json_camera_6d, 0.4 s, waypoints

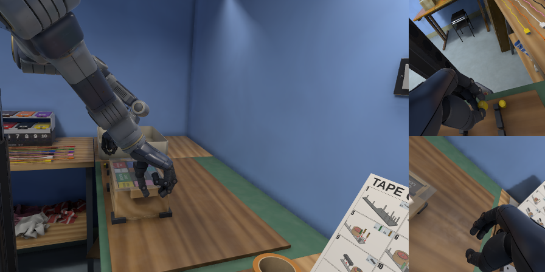R -126 141 694, -8 97 21, 92 -1 39, 24, tips 15 27 124, 24 66 125, 6 66 125, -10 40 66, -21 39 60. L -419 70 1228, -19 91 38, 81 -7 59, 6, tips 14 -36 124, 25 -61 126, 6 -53 125, -10 -42 58, -22 -41 53. Base. Camera 462, 8 -97 -22
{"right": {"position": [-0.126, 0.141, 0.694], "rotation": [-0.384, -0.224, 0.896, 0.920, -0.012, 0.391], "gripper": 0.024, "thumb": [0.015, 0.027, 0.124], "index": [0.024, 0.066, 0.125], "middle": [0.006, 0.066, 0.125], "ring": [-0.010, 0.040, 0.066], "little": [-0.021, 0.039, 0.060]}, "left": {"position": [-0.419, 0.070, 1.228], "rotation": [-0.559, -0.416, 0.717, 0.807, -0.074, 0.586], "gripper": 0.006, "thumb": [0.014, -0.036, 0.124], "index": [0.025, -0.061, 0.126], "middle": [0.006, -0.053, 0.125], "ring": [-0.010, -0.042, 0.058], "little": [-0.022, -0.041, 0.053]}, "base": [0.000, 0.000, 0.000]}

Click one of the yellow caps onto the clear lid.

{"right": {"position": [-0.126, 0.141, 0.694], "rotation": [-0.383, -0.224, 0.896, 0.920, -0.012, 0.391], "gripper": 0.023, "thumb": [0.015, 0.027, 0.124], "index": [0.024, 0.065, 0.125], "middle": [0.006, 0.066, 0.125], "ring": [-0.010, 0.040, 0.066], "little": [-0.021, 0.039, 0.059]}, "left": {"position": [-0.379, 0.015, 1.173], "rotation": [-0.660, -0.404, 0.634, 0.720, -0.099, 0.687], "gripper": 0.000, "thumb": [0.017, -0.047, 0.121], "index": [0.022, -0.053, 0.124], "middle": [0.006, -0.051, 0.123], "ring": [-0.010, -0.043, 0.057], "little": [-0.022, -0.042, 0.051]}, "base": [0.000, 0.000, 0.000]}
